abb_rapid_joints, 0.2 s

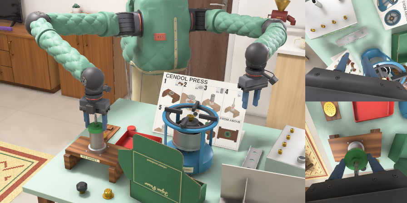R joints 116 60 -125 90 -77 78 60, 822 -520 199, 0 0 -100, 56 83 0, 64. L joints 98 20 -91 63 96 -95 -125, 983 68 301, 0 0 -100, 19 -98 0, 42. Torso joints 625. Base. Camera 2158 -685 992, -85 26 -45, 28 96 1
T_ROB_R: MoveAbsJ [116.1,59.6,-124.6,90.0,-77.2,77.9,59.6], vmax, fine, tool0;
T_ROB_R: g_MoveTo 64.4;
T_ROB_L: MoveAbsJ [98.4,19.6,-91.1,63.3,95.9,-94.7,-125.2], vmax, fine, tool0;
T_ROB_L: g_MoveTo 42.3;
Set_torso [625.5];
Set_base [0.0,0.0,0.0];

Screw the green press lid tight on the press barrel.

T_ROB_R: MoveAbsJ [116.7,59.0,-126.2,89.7,-76.3,77.4,85.9], vmax, fine, tool0;
T_ROB_R: g_MoveTo 54.4;
T_ROB_L: MoveAbsJ [98.4,19.5,-91.1,63.1,95.9,-94.8,-125.3], vmax, fine, tool0;
